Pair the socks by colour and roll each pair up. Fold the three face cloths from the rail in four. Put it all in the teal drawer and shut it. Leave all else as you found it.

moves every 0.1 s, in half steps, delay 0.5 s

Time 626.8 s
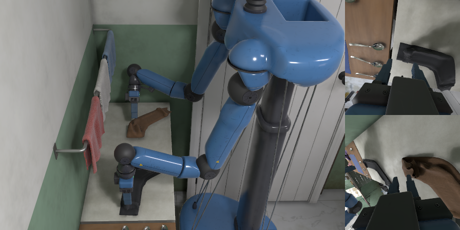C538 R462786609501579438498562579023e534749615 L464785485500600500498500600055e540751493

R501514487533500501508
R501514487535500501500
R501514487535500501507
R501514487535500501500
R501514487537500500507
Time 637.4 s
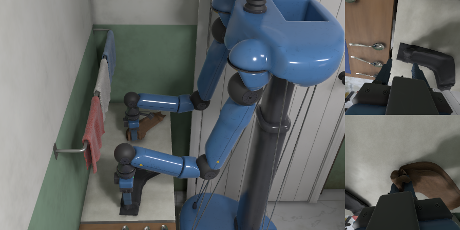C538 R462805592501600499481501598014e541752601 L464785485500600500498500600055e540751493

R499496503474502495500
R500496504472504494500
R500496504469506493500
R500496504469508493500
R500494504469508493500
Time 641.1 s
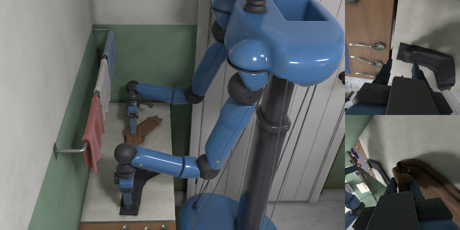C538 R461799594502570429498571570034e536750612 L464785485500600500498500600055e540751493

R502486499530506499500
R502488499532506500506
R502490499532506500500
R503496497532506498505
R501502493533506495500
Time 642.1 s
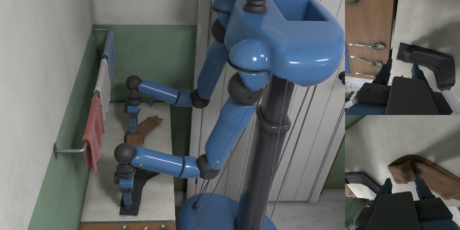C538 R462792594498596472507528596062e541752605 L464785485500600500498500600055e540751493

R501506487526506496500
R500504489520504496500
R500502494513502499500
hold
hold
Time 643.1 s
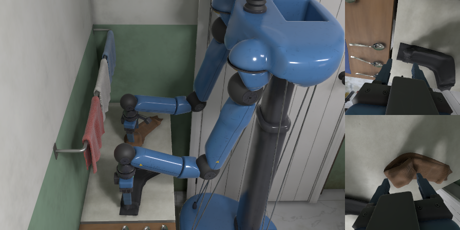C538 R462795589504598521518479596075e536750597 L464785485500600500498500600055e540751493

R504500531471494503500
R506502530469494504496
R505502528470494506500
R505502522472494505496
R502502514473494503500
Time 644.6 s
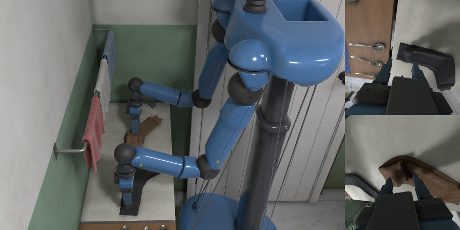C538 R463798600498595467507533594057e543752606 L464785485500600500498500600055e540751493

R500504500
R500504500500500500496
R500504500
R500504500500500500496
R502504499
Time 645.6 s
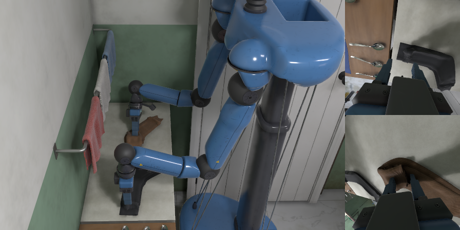C538 R463803600498591458505542591041e542752608 L464785485500600500498500600055e540751493

hold
R500500500500500500496
hold
R502498499500500500496
hold
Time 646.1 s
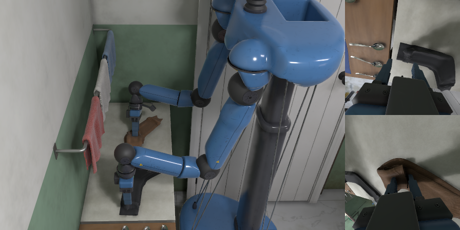C538 R463804599498591458505542591033e542752607 L464785485500600500498500600055e540751493

R500500500500500500496
hold
R500500500500500500496
hold
R500500500500500500497
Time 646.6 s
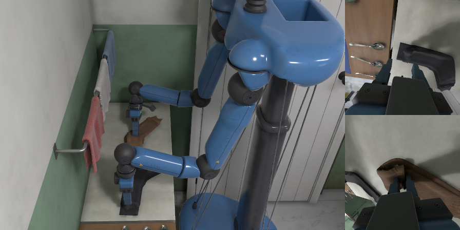C538 R463805599498591458505542591021e542752607 L464785485500600500498500600055e540751493

hold
R500498500500500500497
hold
R500500500500500500497
hold
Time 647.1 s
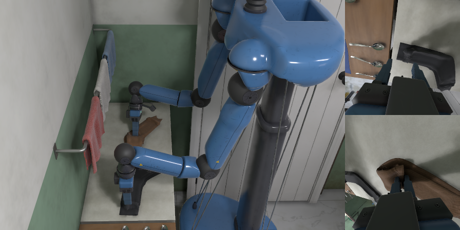C538 R463805599498591458505542591013e542752607 L464785485500600500498500600055e540751493

hold
hold
hold
R502502504498500501510
R500502506494500500518
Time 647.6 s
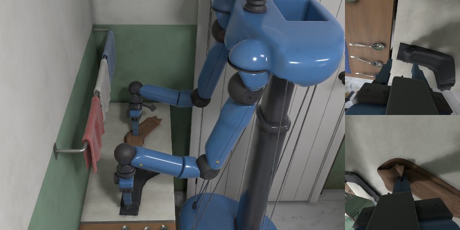C538 R463805599498591458505542591004e542752607 L464785485500600500498500600055e540751493

R501504508494500500500
R501502508496500500520
R502494510500500500500
R503484514504500500500
R502476516508500499500
R501472519513500499504
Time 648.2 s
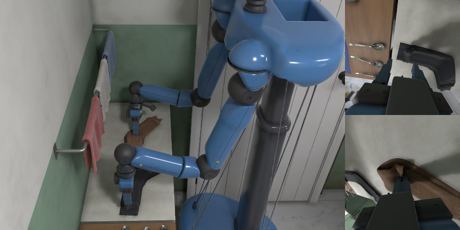C538 R463805600498589455505545589011e542752608 L464785485500600500498500600055e540751493

R502472514514500498500
R504476509516500498504
R500482500519500499500
R499488492522498500504
R498490484526498500500
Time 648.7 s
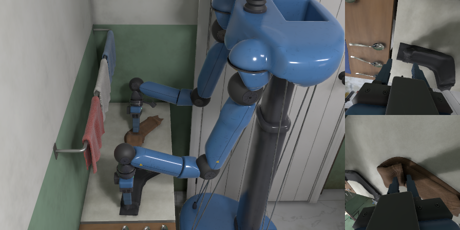C538 R463801604498591458505542591028e542752608 L464785485500600500498500600055e540751493

R499492477530500499506
R499492470532500498500
R499492466533498497504
R498492464534498499500
R497494462534498499504
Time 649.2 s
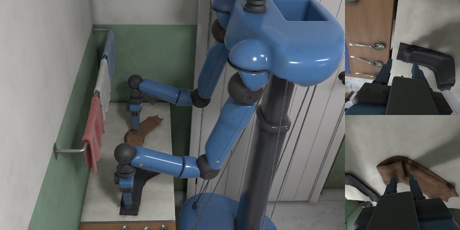C538 R463796604499597476505524597036e542752607 L464785485500600500498500600055e540751493

R498496464534498499500
R498498468532500500504
R498502468532500498500
R500504468532500498503
R500506468530500500500
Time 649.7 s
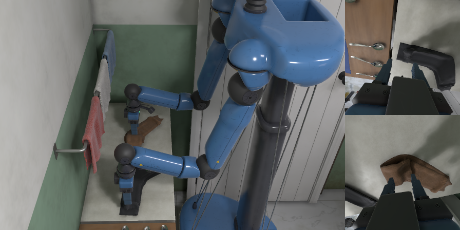C538 R463794596500600507504493600050e541752602 L464785485500600500498500600055e540751493

R500510470530500499500
R499512477525500498500
R499512483520500501500
R501514493513500501500
R500516500508500499500
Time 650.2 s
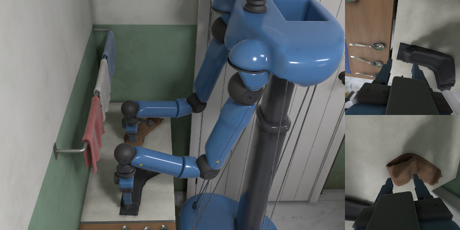C538 R462794587502593537503463593057e536750594 L464785485500600500498500600055e540751493

R500518504504500498500
R500518504503500501500
R502518504503500501500
R502514504
R501506502502500499500
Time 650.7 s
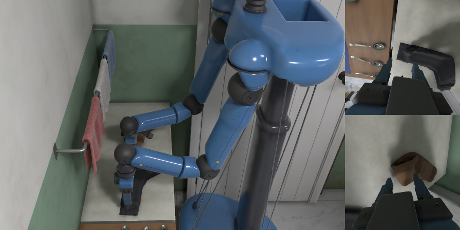C538 R462798582502583555503445583057e532748588 L464785485500600500498500600055e540751493

R501502502
hold
hold
R499502503500500500496
R500504506
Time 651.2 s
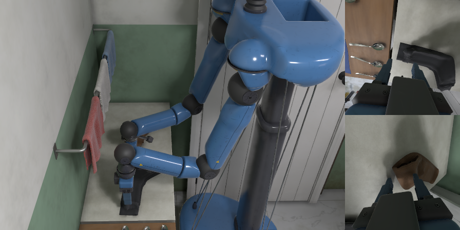C538 R462803583502582557503443582057e531747587 L464785485500600500498500600055e540751493

R501504508
R500506511
R500506511500500500496
R501508513
R501508513502500499496
R501510517
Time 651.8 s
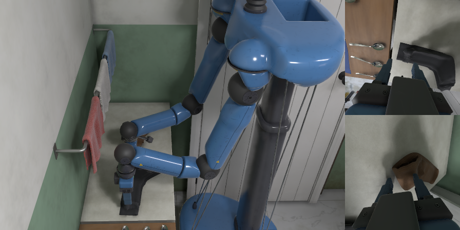C538 R462803583502582557503443582057e531747587 L464785485500600500498500600055e540751493

R500512515502500499496
R501514517
R499512513503500501496
hold
R499508509502500499496
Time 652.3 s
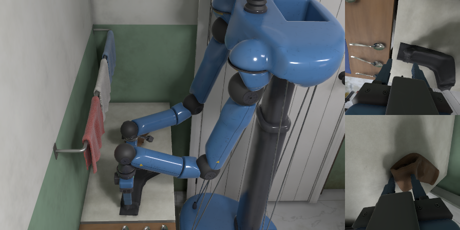C538 R463804585502582557503443582045e532748588 L465785485500600500498500600055e540751493

hold
R499506507503500501496
hold
R498504505502500499496
hold
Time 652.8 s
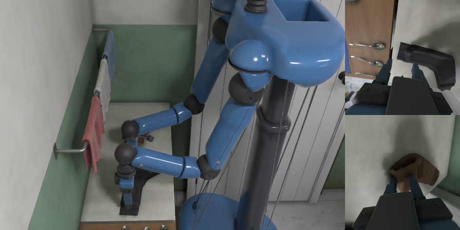C538 R463804586502582557503443582037e532748589 L465785485500600500498500600055e540751493

R499502503501500502496
hold
R498500501502500499496
hold
R500498500500500500496
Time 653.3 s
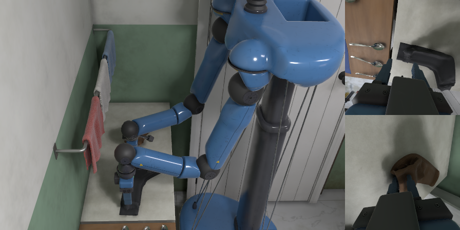C538 R463805587502582557502443582025e532748589 L465785485500600500498500600055e540751493

hold
R500500500500500500497
hold
R500500500500500500497
hold
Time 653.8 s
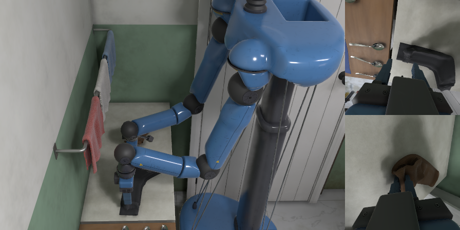C538 R463806588502582558502442582017e532748589 L464785485500600500498500600055e540751493

R500500500500500500497
hold
hold
hold
hold
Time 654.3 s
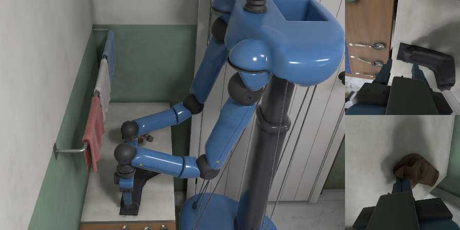C538 R463805588502582558502442582006e532748589 L464785485500600500498500600055e540751493

R501494502487502501506
R501486502477502501500
R500482504470502501500
R500482506467502503500
R500482506464504502500
R499482507466504501500
R499484509466504501500
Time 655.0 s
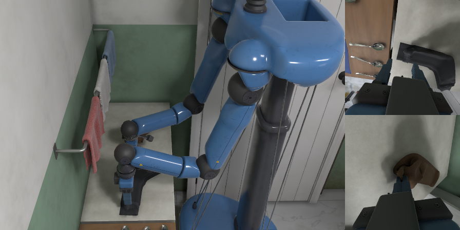C538 R462805588502584555503445584004e533748590 L464785485500600500498500600055e540751493

R499484509467506503500
R500486511467508503500
R502488514468508502500
R502490516469510504500
R502492516467510505500
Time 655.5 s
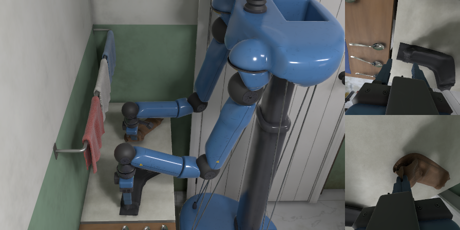C538 R462800589502596526506473596004e538751596 L464785485500600500498500600055e540751493

R502492516467510505500
R503494518468512507500
R503496518468514507500
R503500518468512507500
R505500517469512509500
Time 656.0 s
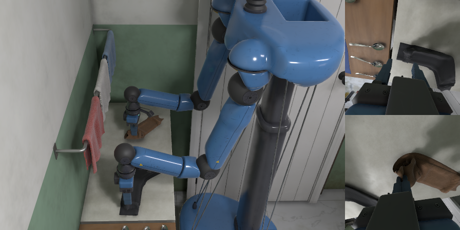C538 R463797592500600496513504599004e541752602 L464785485500600500498500600055e540751493

R508502518467514509500
R509504518468514511500
R509504518470514510500
R509506518472514510500
R507506517474514511500
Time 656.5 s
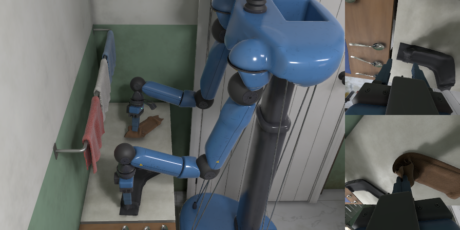C538 R463795597492594466523535591004e546753606 L464785485500600500498500600055e540751493

R507508512476512510500
R506510510478510509500
R506512510480510510500
R506512510482510509500
R505510507486508508500
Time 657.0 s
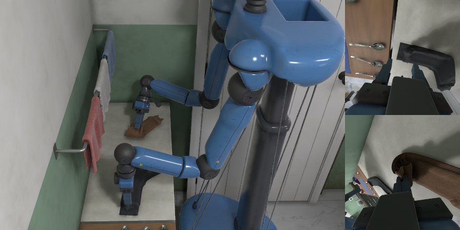C538 R465796602477578442529562573004e553754607 L464785485500600500498500600055e540751493

R502508506490506506500
R502504504
hold
hold
R501502497500500500510
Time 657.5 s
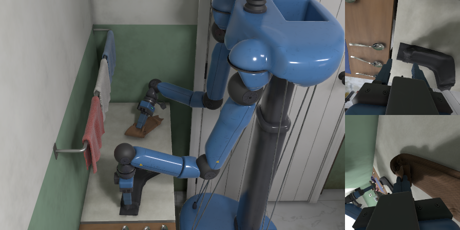C538 R467799605464562431529578555004e557754606 L464785485500600500498500600055e540751493

R499504498499500498506
R499506498501500497500
R499506498504500498511
R499506498
R499504498504500498503
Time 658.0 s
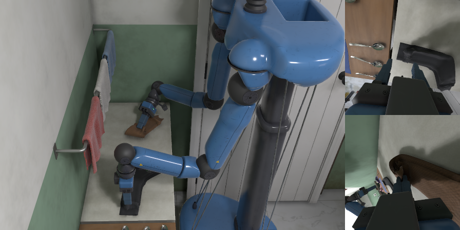C538 R468800606460558429528581551004e558754606 L464785485500600500498500600055e540751493

R502500504506500498500
R506496508506500498507
R507492512507500495500
R509490516510500494500
R509490516512500493500
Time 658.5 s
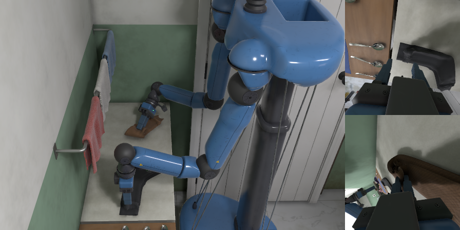C538 R467802606461560430529580552011e558754606 L464785485500600500498500600055e540751493

R508490514514500492505
R507490512516500491500
R506490510518500491504
R506488508521500489500
R505486507524500486505
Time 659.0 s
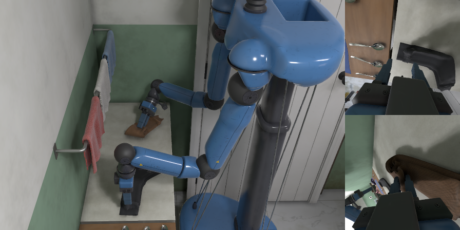C538 R469801608463566434532576557018e558754605 L464785485500600500498500600055e540751493

R504486505526500485500
R502486506530498483505
R502488504530498483500
R501490502530500483505
R500494500530500483500
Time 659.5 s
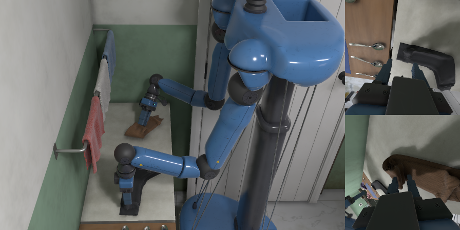C538 R471798612469578446538562569027e559754605 L464785485500600500498500600055e540751493

R499496498532500483504
R497498493532500483500
R492498486530500483504
R490500480530500483500
R486498477530500483503
